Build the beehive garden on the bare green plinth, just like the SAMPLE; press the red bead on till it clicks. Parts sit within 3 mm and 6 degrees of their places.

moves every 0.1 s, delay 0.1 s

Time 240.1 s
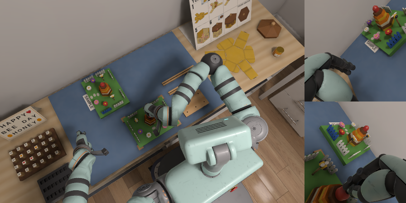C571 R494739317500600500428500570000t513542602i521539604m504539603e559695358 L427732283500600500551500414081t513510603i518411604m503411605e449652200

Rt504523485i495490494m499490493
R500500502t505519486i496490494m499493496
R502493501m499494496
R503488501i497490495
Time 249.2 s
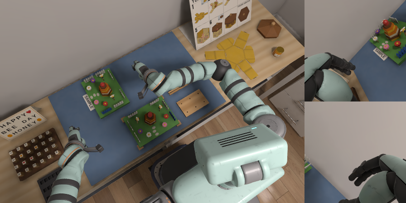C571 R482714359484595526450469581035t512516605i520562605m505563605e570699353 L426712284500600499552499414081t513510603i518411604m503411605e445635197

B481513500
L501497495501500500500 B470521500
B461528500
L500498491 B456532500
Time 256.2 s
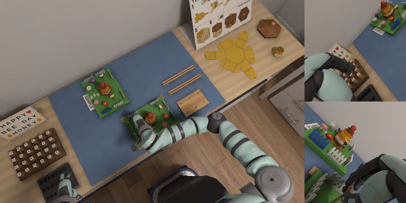C571 R477753313487595528461469587012t513526604i520549605m505553605e565718301 L423712241500600500552500414081t513510603i518411604m503411605e442635154

Rt500501500i500499500
Rt500499500i500501500m500501500
Rt500498500i500502500m500502500
Rt500497500i500503500m500503500
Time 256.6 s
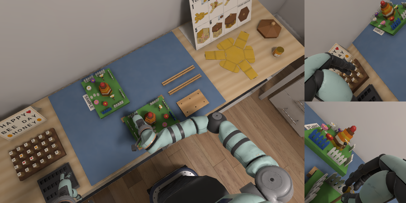C571 R477753313487595528461469587013t513526605i521549605m505554605e565718301 L423712241500600500552500414081t513510603i518411604m503411605e442636154

Rt500497500i500503500m500503500
Rt500494500i500509500m500506500
Rt500490500i500513500m500510500
Rm500507500
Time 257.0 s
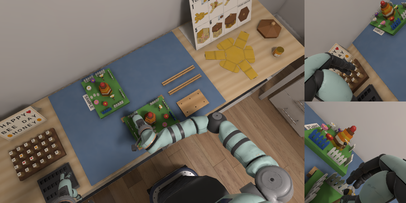C571 R477753313487595528461469587023t513521605i521555605m505559605e565718301 L423712241500600500552500414081t513510603i518411604m503411605e442636154

hold
hold
hold
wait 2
R504499500501495500500
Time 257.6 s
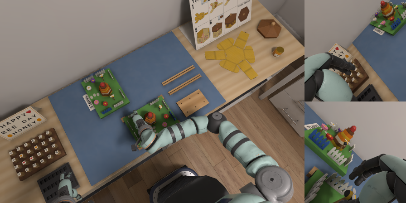C571 R477753313487595528461469587038t513514605i521564605m505564605e565718301 L423712241500600500552500414081t513510603i518411604m503411605e442635154

R506499500501491500500
R507499501500489500500
R506499500499489500500
R504499499
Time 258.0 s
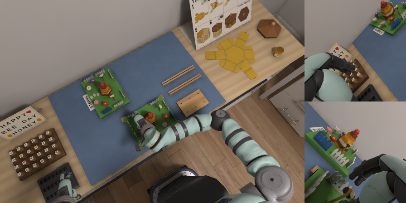C571 R479753313484595527451469581038t513514605i521564605m505564605e570717304 L423712241500600500552500414081t513510603i518411604m503411605e442636154

R502498500500498500500
hold
hold
Rt500504500i499497500m500497500
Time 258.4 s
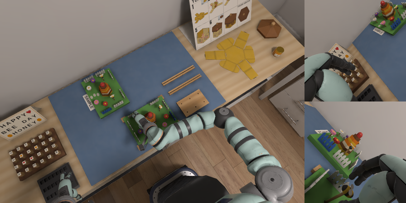C571 R479753313483595526446469578038t513514605i521564605m505564605e572716305 L423712241500600500552500414081t513510603i518411604m503411605e442636154

Rt500506500i499495500m500495500
Ri500495500
Rt500505500i500495500m500495500
Rt500504500i500495500m501495500
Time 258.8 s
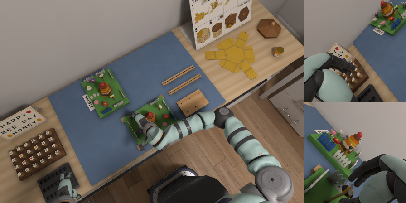C571 R479753313483595526446469578029t513519605i520560605m505560605e572716305 L423712241500600500552500414081t513510603i518411604m503411605e442636154

Rt500504500i500495500m501495500
Rt500504500i500495500m500495500
Rt500504500i500495500m500495500
Rt500504500i500495500m500495500
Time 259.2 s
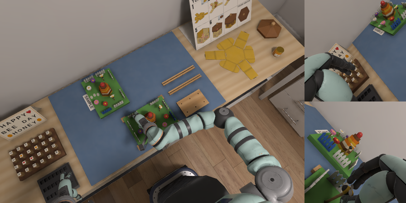C571 R479753313483595526446469578019t513523605i520554605m506555605e572716305 L423712241500600500552500414081t513510603i518411604m503411605e442636154

Rt500505500i500494500m500495500
Rt500505500i500494500m500494500
Rt499500500i500499500m500494500
Rt500503499i499498499m500499499
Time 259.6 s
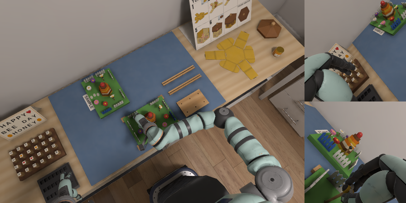C571 R479753313483595526446469578011t513526605i520549606m506549606e572716305 L423712241500600500552500414081t513510603i518411604m503411605e442636154

hold
hold
R500498499500502501500
R498498500500504501500
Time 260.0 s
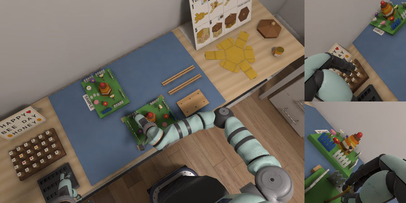C571 R479753313483595526446469578011t513526605i520549606m506549606e572716305 L423712241500600500552500414081t513510603i518411604m503411605e442636154

R497499500500504500500
R496498500500504500500
R498498500
hold
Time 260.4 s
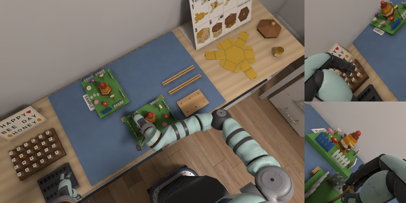C571 R478753314484595527451469582011t513526605i520549606m506549605e569717304 L423712241500600500552500414081t513510603i518411604m503411605e442636154

hold
hold
Rt500501500i500499500
Rt500501500i500499500m500499500
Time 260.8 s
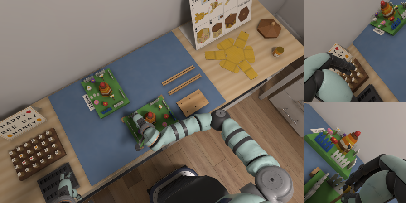C571 R477753314484595527452469582011t513526605i520549606m506549605e569717303 L423712241500600500552500414081t513510603i518411604m503411605e442635154

Rt500499500i500501500m500501500
Rt500498500i500502500m500502500
Rt500497500i500503500m500503500
Rt500497500i500504500m500504500
Rt500493500i500509500m500509500
Rt500490500i500513500m500513500
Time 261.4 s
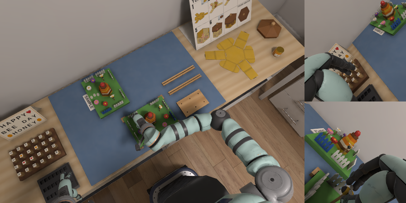C571 R477753314484595527452469582018t512522605i520553606m506553605e569717303 L423712241500600500552500414081t513510603i518411604m503411605e442636154

Rt500492500m500510500
hold
hold
hold
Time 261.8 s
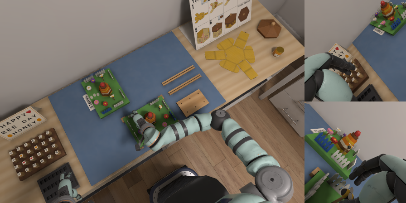C571 R477753314484595527452469582038t512514605i520565606m506564605e569717303 L423712241500600500552500414081t513510603i518411604m503411605e442636154

hold
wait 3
R504499497500498500500
R506499495500497500500e505497504
R505499496500498500500
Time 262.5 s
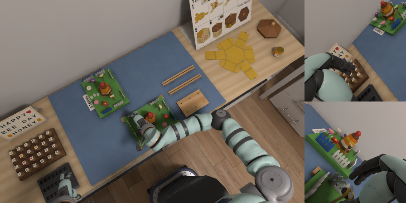C571 R478753313484595526450469581039t512514605i520565606m506564605e569717304 L423712241500600500552500414081t513510603i518411604m503411605e442636154

hold
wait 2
Rt500509500i500493500m500495500
hold
Ri500493500m500494500
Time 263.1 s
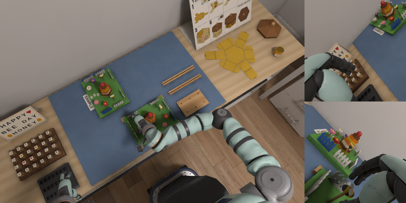C571 R479753312484595526449469580036t512515605i520564606m506564606e570716304 L423712241500600500552500414081t513510603i518411604m503411605e442636154

Rt500507499i500493499m500494499
Rt500506500i500493500m500494500
Rt500505500i500493500m500495500
Rt500505500i500494500m500495500
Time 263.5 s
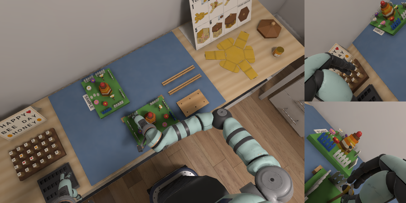C571 R479753312483595526449469580018t512525605i520554606m506556605e570716304 L423712241500600500552500414081t513510603i518411604m503411605e442636154

Rt500506500i500493500m500495500
Rt500501500i500498500m500495500
hold
Rt501504498i499496498m500499499
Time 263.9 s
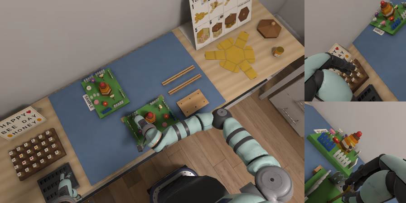C571 R479753312483595526449469580011t512527606i521550607m506551606e570716304 L423712241500600500552500414081t513510603i518411604m503411605e442636154

hold
R501498500
R499498501500501500500i500498499
R498498502500502500500
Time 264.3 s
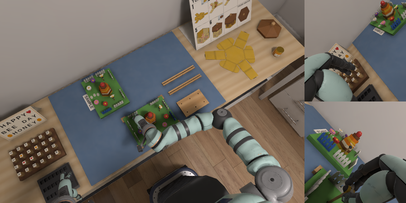C571 R479753312483595526449469580010t512527605i520549606m506551605e570716304 L423712241500600500552500414081t513510603i518411604m503411605e442636154

R499498503500502500500
R499497502
R500498501
hold
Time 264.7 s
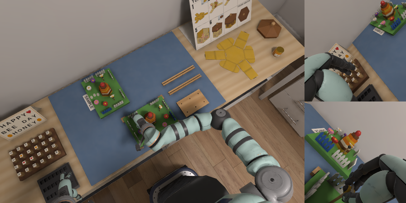C571 R478753314484595526451469582010t512528605i521549605m506551605e568716304 L423712241500600500552500414081t513510603i518411604m503411605e442636154

hold
hold
R501498499500505500500
R501498498500509500500
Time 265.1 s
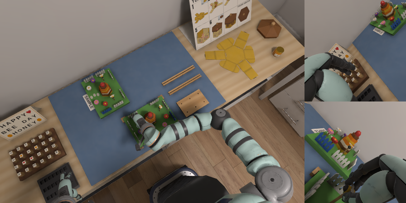C571 R478753314485595527452469582010t512528604i521549605m506551605e568716304 L423712241500600500552500414081t513510603i518411604m503411605e442636154

R501499498500509500500
R501499498500509500500
hold
R501499500501502501500
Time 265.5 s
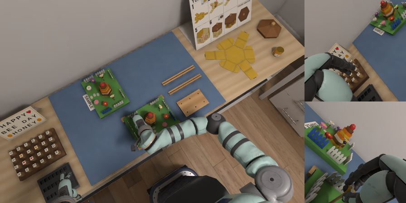C571 R477753313488595528463470588010t512528604i521549605m506551605e564719300 L423712241500600500552500414081t513510603i518411604m503411605e442636154

R501499500
R502498499500500500500
hold
hold
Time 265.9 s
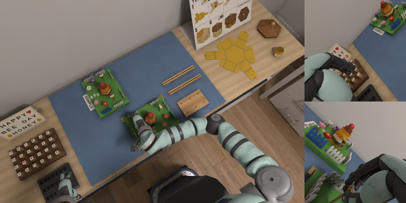C571 R478753313488595529464469588010t512528604i521549605m506551605e564720300 L423712241500600500552500414081t513510603i518411604m503411605e442636154

Rt500503500i499498500
Rt500501500i500499500m500499500
Rt500499500i500501500m500501500
R501499500m500502500
Rt500498500i500502500m500503500
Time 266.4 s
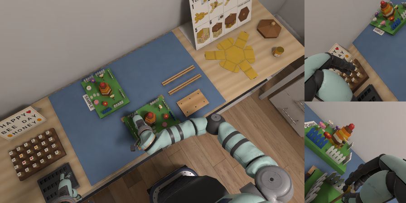C571 R478753313488595529464469588012t512527605i521550606m506552606e564720300 L423712241500600500552500414081t513510603i518411604m503411605e442636154

Rt500497500i500503500m500503500
Rt500494500i500507500m500505500
Rt500490500i500512500m500510500
Rt501490500i499512500m500509500
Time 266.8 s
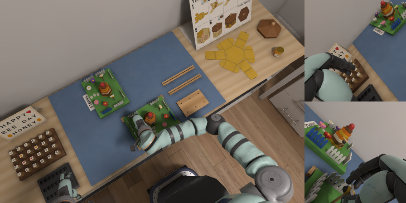C571 R477753313488595529464469588018t512524605i521553606m506555606e564720300 L423712241500600500552500414081t513510603i518411604m503411605e442636154

hold
hold
hold
hold
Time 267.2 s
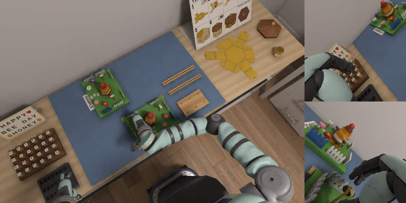C571 R477753313488595529464469588038t513514605i520565606m506564606e564720300 L423712241500600500552500414081t513510603i518411604m503411605e442636154

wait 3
R502484500
R503470501e499489506
R509462504500499500500e504486511
R517459508500497500500e513487514
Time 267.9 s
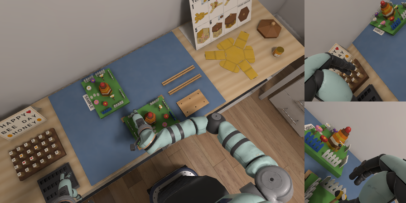C571 R478747313488595528464469588038t513514605i520565606m506564606e564718301 L423712241500600500552500414081t513510603i518411604m503411605e442636154

R527466514500495500500e526488517
R536477520500494500500e538488519
R541489523500494500500e547490518
R542500523500493500500e552492514
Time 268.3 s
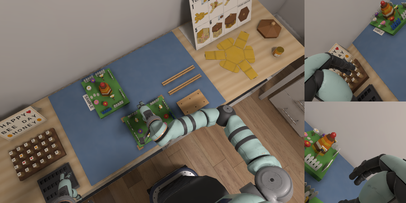C571 R488733319486595528458469585038t513514605i520565606m506564606e576712308 L423712241500600500552500414081t513510603i518411604m503411605e442636154

R539512522500493500500e552495508
R534521519500495499500
R523527512500497499500
R512528505500498500500
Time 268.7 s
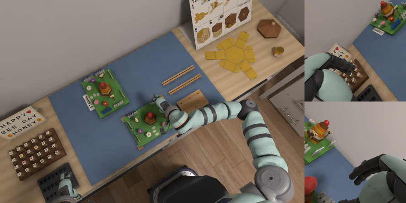C571 R505738329484595526450469581038t513514605i520565606m506564606e598710312 L423712241500600500552500414081t513510603i518411604m503411605e442636154

R504518501
R501505500
hold
hold
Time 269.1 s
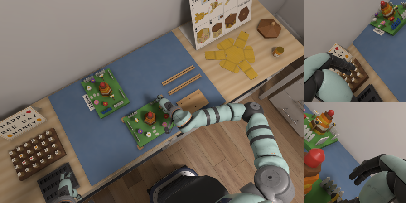C571 R508746330483595526449469580038t513514605i520565606m506564606e602714310 L423712241500600500552500414081t513510603i518411604m503411605e442636154

R501505500t500502500i500498500m500498500
R501512500
R501514500i500498500
R501513499
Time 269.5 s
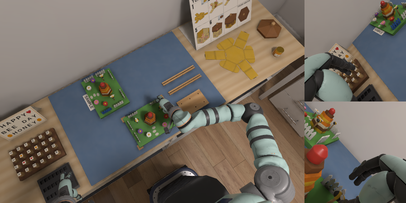C571 R508749330483595526449469580036t513515605i520564606m506563606e602715310 L423712241500600500552500414081t513510603i518411604m503411605e442636154

R501507499
hold
hold
hold
Rt500505500i500494500m500494500
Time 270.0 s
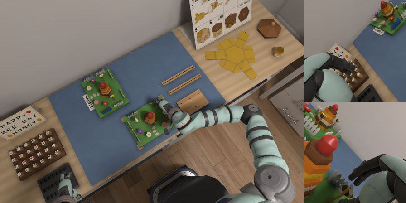C571 R508753330483595526449469580034t513516605i520563606m506562606e602717309 L423712241500600500552500414081t513510603i518411604m503411605e442636154

hold
Rt500506500i500494500m500494500
R501499499t499505500i500494500m500494500
Rt499505500i500494500m500494500
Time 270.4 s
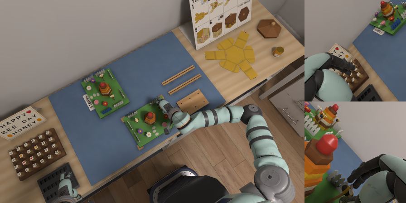C571 R508753330483595526449469580023t513521605i520557606m506556606e602717309 L423712241500600500552500414081t513510603i518411604m503411605e442636154

Rt500505500i500494500m500494500
Rt500506500i500493500m500494500
Rt500502500i500493500m500494500
Rt500500499i500493499m500494499
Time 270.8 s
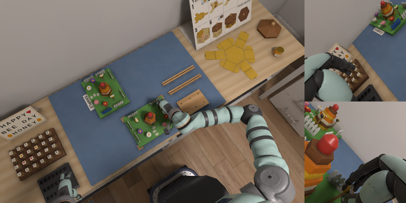C571 R508753330483595526449469580011t513526605i520550606m506549606e602717309 L423712241500600500552500414081t513510603i518411604m503411605e442636154

Rt500504499i499497499m499498499
R501498499500501500500
R500498498
R498498497500502500500
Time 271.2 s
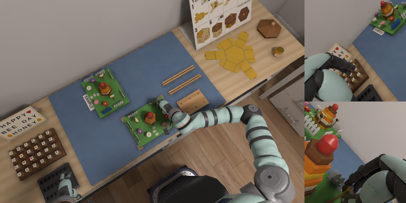C571 R508753330484595526449469580010t512525605i520548606m505548606e602717308 L423712241500600500552500414081t513510603i518411604m503411605e442636154

R498498497e494500500
R499498497500502500500e496499500
hold
hold
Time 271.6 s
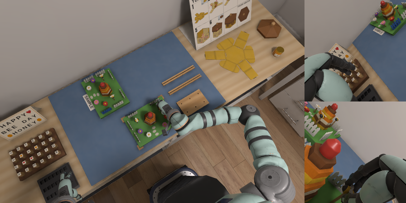C571 R507753329484595526452469582010t512526605i520548606m505548606e600718308 L423712241500600500552500414081t513510603i518411604m503411605e442636154

hold
R500499500
R500499500500499500500
hold
hold
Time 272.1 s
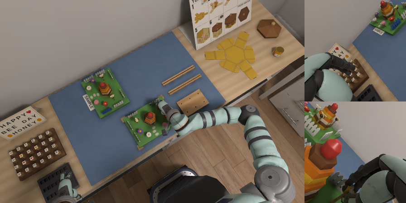C571 R507753329484595526451469582010t512526605i520548606m505548606e600718308 L423712241500600500552500414081t513510603i518411604m503411605e442636154

Rt500503499i500498499
Rt500501500i500499500m500499500
Rt500499500i500501500m500501500
Rt500499500i500502500m500502500
